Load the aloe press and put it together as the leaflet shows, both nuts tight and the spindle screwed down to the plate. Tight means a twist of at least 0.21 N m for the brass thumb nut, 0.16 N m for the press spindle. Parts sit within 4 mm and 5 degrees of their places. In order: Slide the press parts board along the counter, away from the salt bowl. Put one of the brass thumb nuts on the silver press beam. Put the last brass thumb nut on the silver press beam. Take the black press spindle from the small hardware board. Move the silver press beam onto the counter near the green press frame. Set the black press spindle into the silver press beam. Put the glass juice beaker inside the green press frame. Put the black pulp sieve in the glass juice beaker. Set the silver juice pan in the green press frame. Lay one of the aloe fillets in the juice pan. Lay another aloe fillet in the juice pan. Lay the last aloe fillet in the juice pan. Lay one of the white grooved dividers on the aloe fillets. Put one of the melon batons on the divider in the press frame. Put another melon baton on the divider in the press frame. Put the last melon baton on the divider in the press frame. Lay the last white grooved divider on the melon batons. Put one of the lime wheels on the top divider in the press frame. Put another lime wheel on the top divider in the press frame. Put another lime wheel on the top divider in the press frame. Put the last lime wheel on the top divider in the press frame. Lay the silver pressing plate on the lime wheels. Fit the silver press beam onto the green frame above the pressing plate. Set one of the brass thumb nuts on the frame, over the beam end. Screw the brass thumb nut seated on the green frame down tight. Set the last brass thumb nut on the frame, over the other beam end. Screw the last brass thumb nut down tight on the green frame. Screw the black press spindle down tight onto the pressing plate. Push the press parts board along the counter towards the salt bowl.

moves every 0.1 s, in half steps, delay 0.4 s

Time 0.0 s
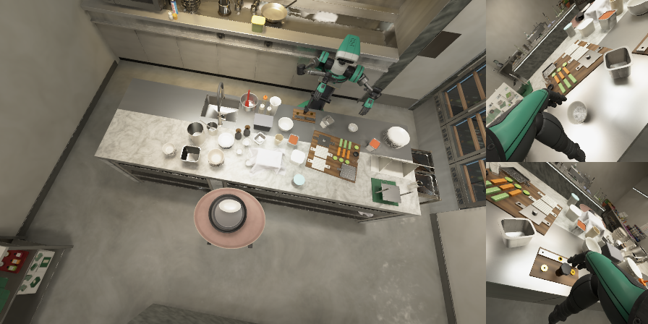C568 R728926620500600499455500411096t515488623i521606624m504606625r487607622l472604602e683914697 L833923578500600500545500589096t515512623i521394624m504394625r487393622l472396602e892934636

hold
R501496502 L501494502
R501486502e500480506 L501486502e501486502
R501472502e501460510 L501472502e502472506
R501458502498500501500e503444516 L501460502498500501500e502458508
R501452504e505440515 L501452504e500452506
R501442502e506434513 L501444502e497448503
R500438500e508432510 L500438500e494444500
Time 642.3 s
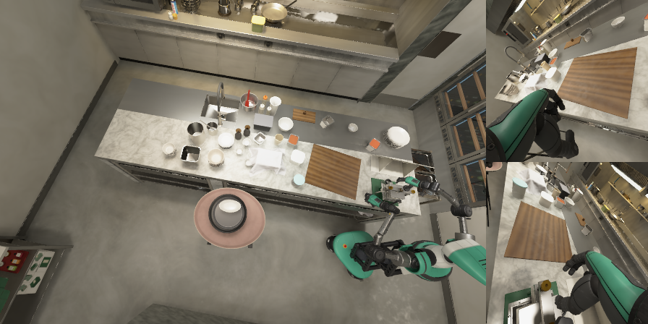C568 R858896367500600500433500574055t515512624i524582626m506582625r490540566l479539560e946877312 L776897333500600500550500414027t516482606i517424607m506457574r490460566l479461559e753877239

R513548496498490500500
R502534498
R500516500
hold
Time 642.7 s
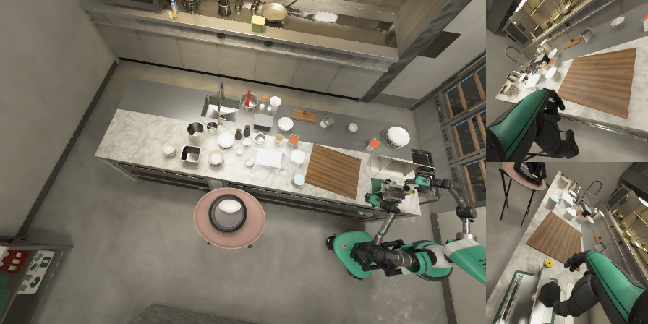C568 R877896365500600501411499545070t515504624i524589626m506589625r490540566l479539560e959883309 L777897333500600500550500414027t516482606i517424607m506457574r490460566l479461559e753877239

hold
hold
hold
R500514500
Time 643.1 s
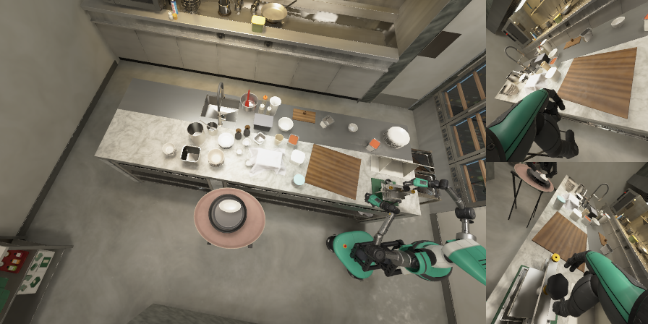C568 R878903365500600500409500541070t515504624i524589626m506589625r490540566l479539560e962887308 L776897333500600500550500414027t516482606i517424607m506457574r490460566l479461559e753877239

R500528502
R495534503e502510498
R490528508e496504501
R482516511
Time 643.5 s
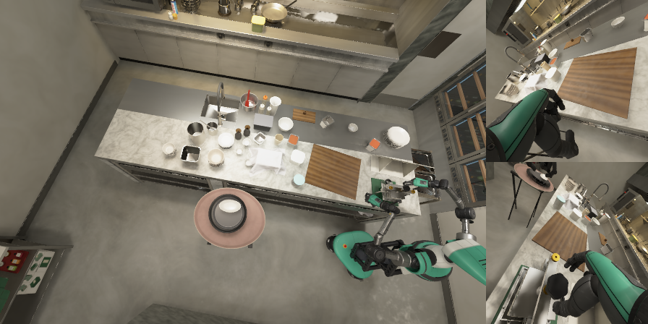C568 R878903365500600500409500541070t515504624i524589626m506589625r490540566l479539560e962887308 L777897333500600500550500414027t516482606i517424607m506457574r490460566l479461559e753877239

R474510510
R464500496
R460500483t501506501
R448500485t503510501
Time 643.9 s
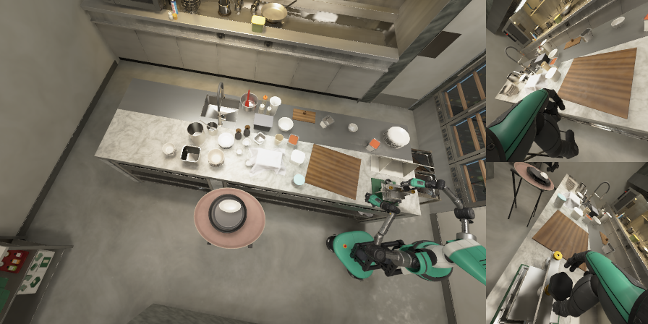C568 R877909366500600500409500541070t515504624i524589626m506589625r490540566l479539560e962888308 L777897333500600500550500414027t516482606i517424607m506457574r490460566l479461559e753876239

R441500502t504514501
R447500525t499518501
R463502546t493519501
R494504558t491514500
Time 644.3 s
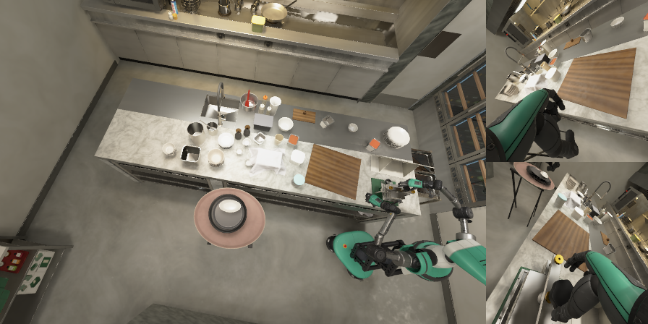C568 R873910365500600500409500541080t512494623i524589626m506589625r490540566l479539560e958888309 L778897333500600500550500414027t516482606i517424607m506457574r490460566l479461559e753877239

R520504556t489506500
R542502538t488500500
R552500517t489495500
R550500493t492492500
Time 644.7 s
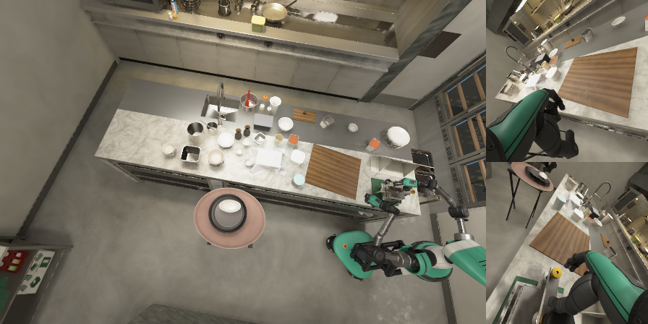C568 R862910368500600500409500542063t524511624i524589626m506589625r490540566l479539560e950888312 L775897332500600500551500414027t516482606i517424607m506457574r490460566l479461559e753877238

R541500475t498490500
R523502461t501491500e549504486
R506502454t505491500
R484500454t508494500
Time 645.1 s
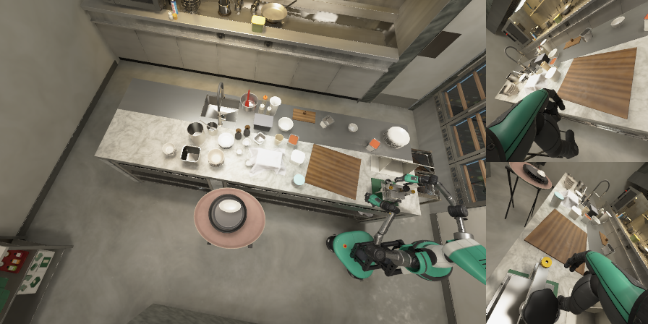C568 R870911375500600500409500541060t510514624i524589626m506589625r490540566l479539560e949888312 L777897333500600500550500414027t516482606i517424607m506457574r490460566l479461559e753877239

R466498462t511499501
R449498477t514504502
R438498495t515509502
R441500522t509515501
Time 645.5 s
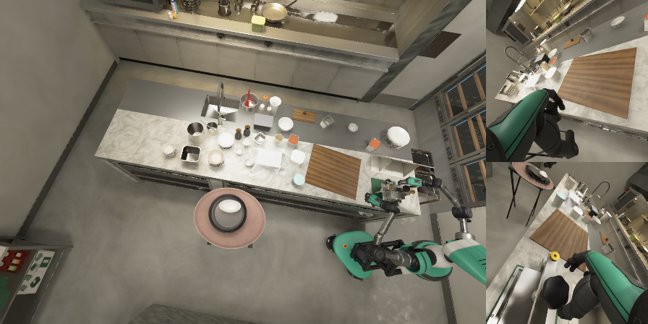C568 R875911368500600500409500541074t504500623i524589626m506589625r490540566l479539560e958889310 L777897333500600500550500414027t516482606i517424607m506457574r490460566l479461559e753877239

R457502545t499518501
R490502557t492515501
R518504556t489508500
R542504540t489502500
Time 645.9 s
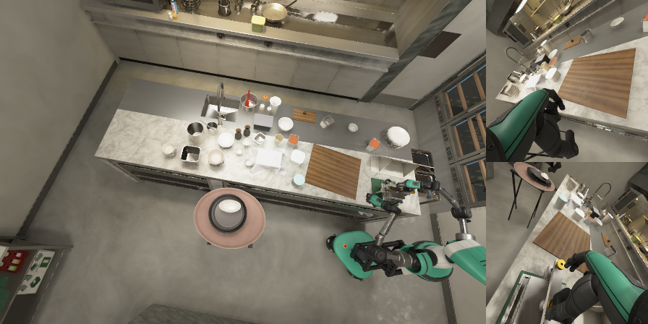C568 R867911364500600500409500541081t526493623i524589626m506589625r490540566l479539560e956889310 L778896332500600500550501414027t516482606i517424607m506457574r490460566l479461559e754877239

R551504519t490495500
R554504495t492490500
R543504475t496486501e551508487
R525502460t500485500e551502485
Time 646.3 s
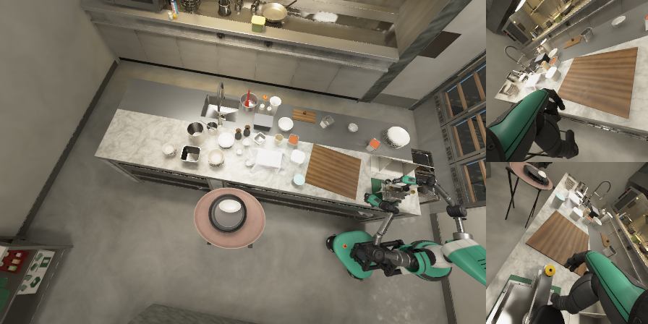C568 R864911374500600499409500541058t522516624i524589626m506589625r490540566l479539560e948888312 L776897333500600500550500414027t516482606i517424607m506457574r490460566l479461559e753877239

R507500450t505488500e539504487
R484500452t509493500e519502493
R466498462t511499501e500498500
R449500479t512503501e476500508
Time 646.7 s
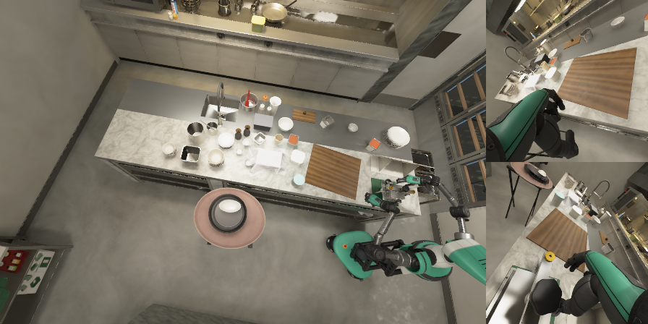C568 R874912373500600500409500541065t507509624i524589626m506589625r490540566l479539560e954889311 L777897333500600500550500414027t516482606i517424607m506457574r490460566l479461559e753877239

R439498499t511508502
R447500525t503512501
R463502546t497514501
R492502555t494513501
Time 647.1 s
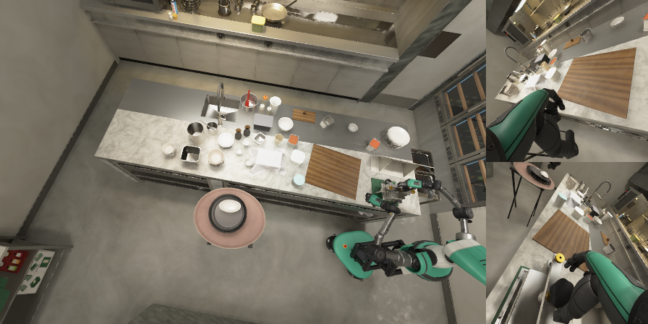C568 R873912365500600500409500541081t512493623i524589626m506589625r490540566l479539560e959889309 L778897333500600500550500414027t516482606i517424607m506457574r490460566l479461559e754877239

R518502556t490508501
R542504540t489501500
R553504522t488494500
R555506498t486489500
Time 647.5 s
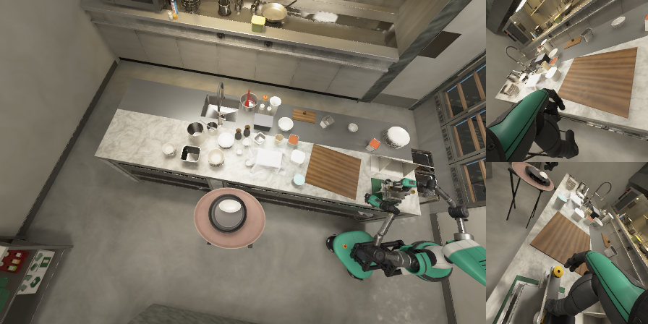C568 R862912368500600500409500542069t530505624i524589626m506589625r490540566l479539560e951889312 L776897332500600500550500414027t516482606i517424607m506457574r490460566l479461559e753877239

R547506476t491484500
R528504458t497485499
R509500451t503488499e539500489
R484500454t506493500
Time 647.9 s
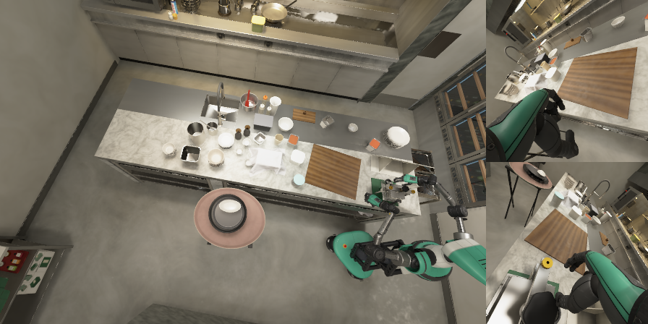C568 R868912375500600500409500541055t517519624i524589626m506589625r490540566l479539560e949888312 L776897333500600500550500414027t516482606i517424607m506457574r490460566l479461559e753877239

R466498463t509498501
R451500481t510502501
R443500500t511508502
R447500525t505513502
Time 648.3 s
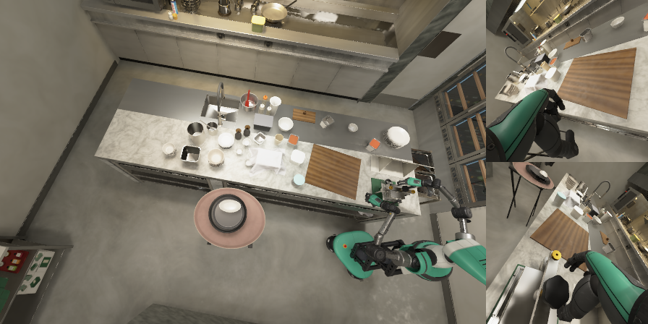C568 R875913368500600500409500541075t505499622i524589626m506589625r490540566l479539560e958890309 L777897333500600500550500414027t516482606i517424607m506457574r490460566l479461559e753877239

R461502546t496516501
R488502559t494515501
R518504558t489511500
R541504544t489503500
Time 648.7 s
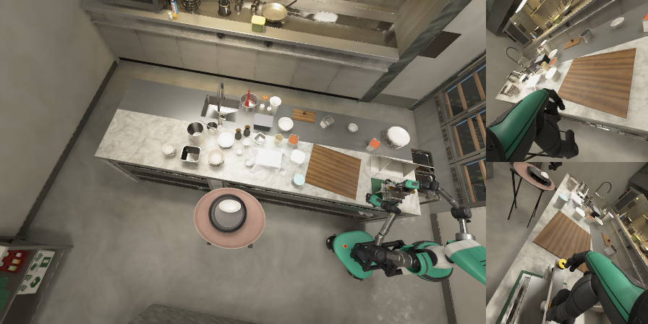C568 R867913364500600500409500541082t524492623i524589626m506589625r490540566l479539560e956890310 L778896332500600500550501414027t516482606i517424607m506457574r490460566l479461559e754877239

R553504522t487496500
R553504497t487490500
R549504476t490484500
R532502459t497482500
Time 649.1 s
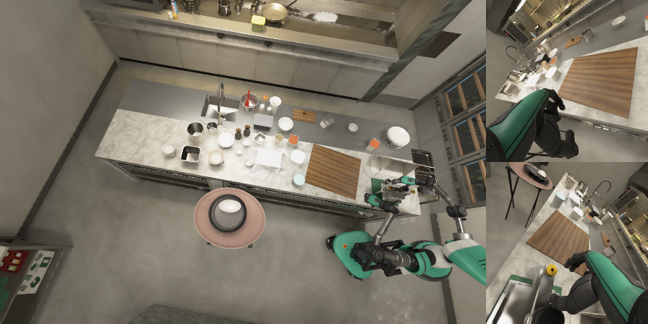C568 R864913373500600499409500542059t524515624i524589626m506589625r490540566l479539560e948888312 L776897333500600500550500414027t516482606i517424607m506457574r490460566l479461559e753877239

R511500451t503486500
R484500454t506492500e519498493
R468500464t509497501
R469500478t511502501
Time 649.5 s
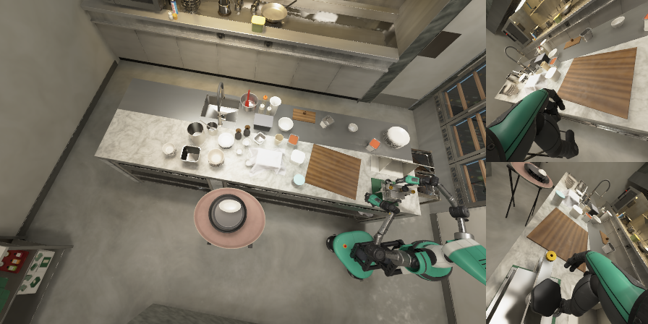C568 R873914374500600500409500541061t506513623i524589626m506589625r490540566l479539560e954890311 L777897333500600500550500414027t516482606i517424607m506457574r490460566l479461559e753877239

Rt514506502
Rt514511502
Rt512513502
R487498502t506515501
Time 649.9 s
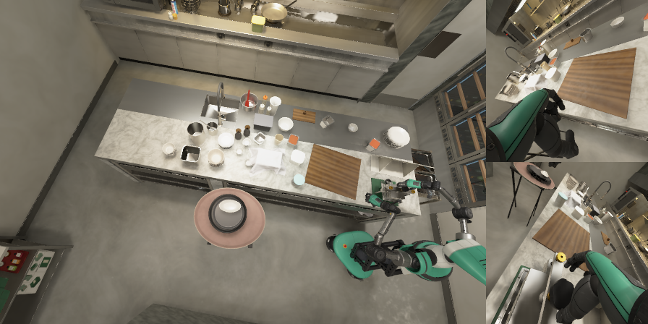C568 R873914365500600500409500541081t505493622i524589626m506589625r490540566l479539560e960890309 L778897333500600500550500414027t516482606i517424607m506457574r490460566l479461559e754877239

R493498505t500515500
R504490501t497515500
R515480497t496514500
R522472500t494512500
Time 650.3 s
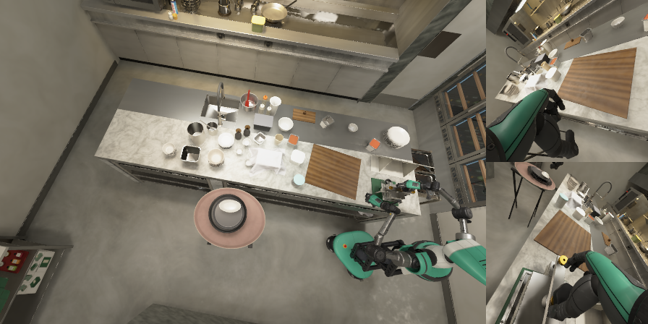C568 R871914363500600500409500541079t522496624i524589626m506589625r490540566l479539560e959890309 L777897332500600500550500414027t516482606i517424607m506457574r490460566l479461559e753877239

R527472509t492508500
R528480513t490504500
R528492513t493499501
R521498510t498493501
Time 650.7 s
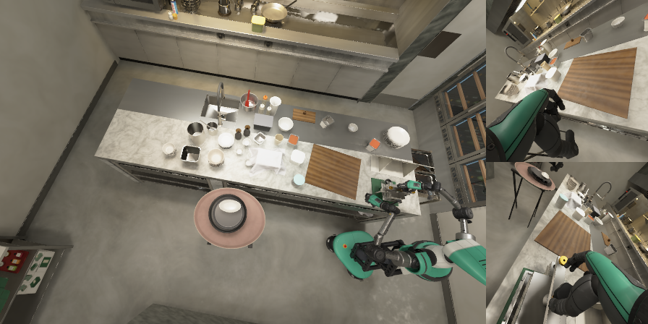C568 R872912362500600500409500541067t524507624i524589626m506589625r490540566l479539560e960890309 L777897333500600500550500414027t516482606i517424607m506457574r490460566l479461559e753877239

Rt500493500
Rt501495500
hold
hold
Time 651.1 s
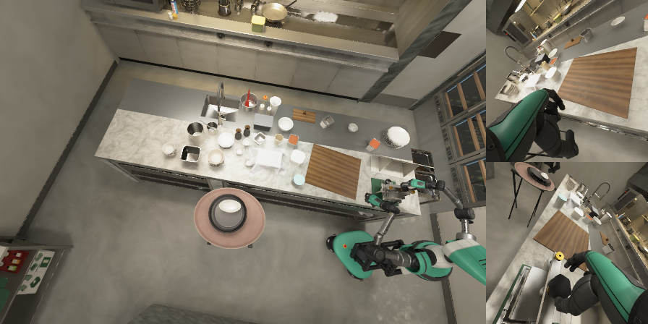C568 R877909364500600500409500541062t514512624i524589626m506589625r490540566l479539560e963889308 L777897333500600500550500414027t516482606i517424607m506457574r490460566l479461559e753877239

hold
hold
R498510498
R499520496
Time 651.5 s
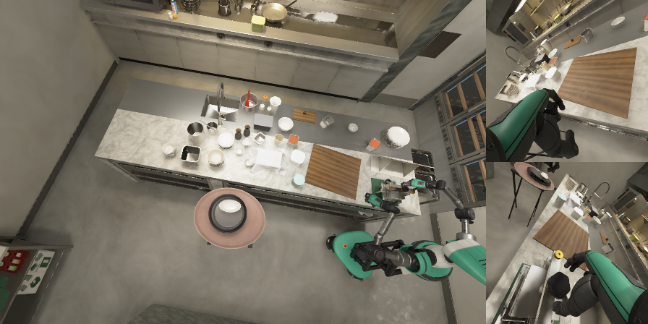C568 R878909365500600500409500541069t515505625i524589626m506589625r490540566l479539560e963889308 L777897333500600500550500414027t516482606i517424607m506457574r490460566l479461559e753877239

R499526496
R498522498
R498514498
hold
hold
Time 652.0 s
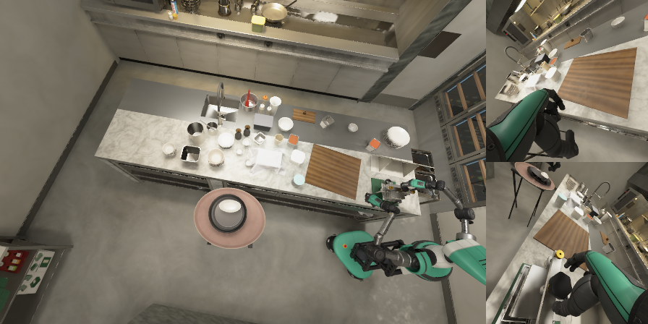C568 R878911364500600500409500541070t515505625i524589626m506589625r490540566l479539560e963890307 L777897333500600500550500414027t516482606i517424607m506457574r490460566l479461559e753877239

Rt500502500i500499500m500497500
Rt500504500i500497500m500495500
Rm500495500
Rt500504500i500496500m500495500
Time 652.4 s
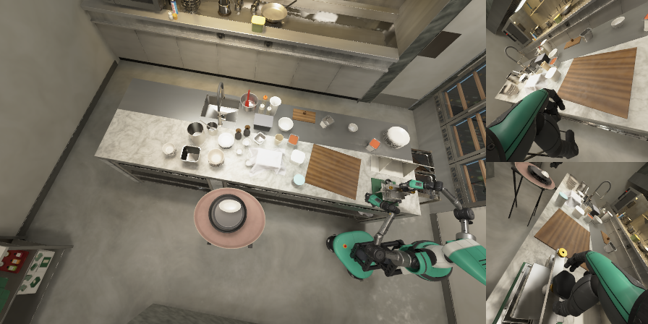C568 R878914364500600500409500541070t515505625i524589626m506589625r490540566l479539560e964891307 L777897333500600500550500414027t516482606i517424607m506457574r490460566l479461559e753877239

Rt500504500i500496500m500495500
Ri500496500m500495500
Rt500504500i500496500m500495500
Rt500504500i500495500m500495500
Rt500499500m500495500
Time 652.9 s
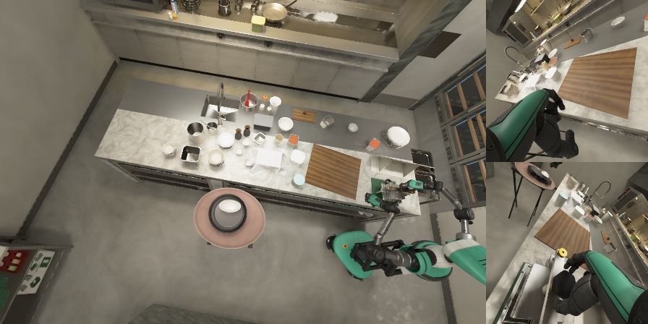C568 R878914364500600500409500541061t515508625i524586626m506584625r490540566l479539560e964891307 L777897333500600500550500414027t516482606i517424607m506457574r490460566l479461559e753877239

Ri500495500m500500499
Ri500495500
Ri500494500
Rt500505500i500498500m500497500l500500499
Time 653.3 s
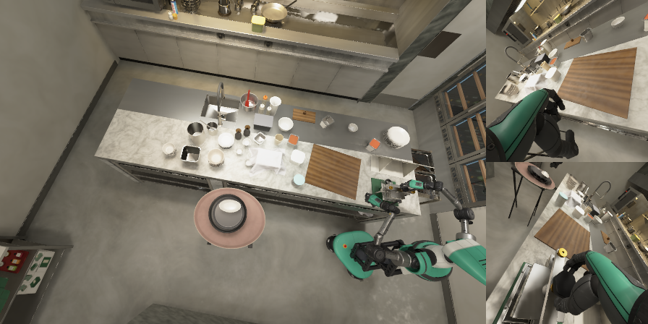C568 R878914364500600500409500541053t515511625i524580626m506578626r490540566l479539560e964891307 L777897333500600500550500414027t516482606i517424607m506457574r490460566l479461559e753877239

Rt501513499i499494499m500493499r500500497l500500498
Rt501521497i499490498m500490498l501500497
Rt501521497i499489498r500500497
Rt502522497i499487498m500488498r500500497l501501497
Rr500500497
Rr500500497l500500498
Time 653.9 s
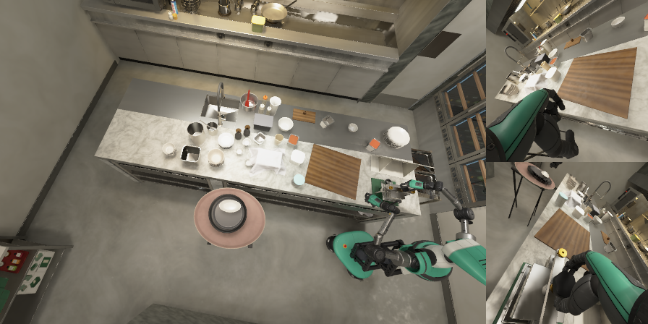C568 R878914364500600500409500541050t515511625i524576626m506577625r490540565l479539559e964891307 L777897333500600500550500414027t516482606i517424607m506457574r490460566l479461559e753877239

Rm500489497r500500497l500500498
hold
Rr500501498l500501498
R500500500500516500500
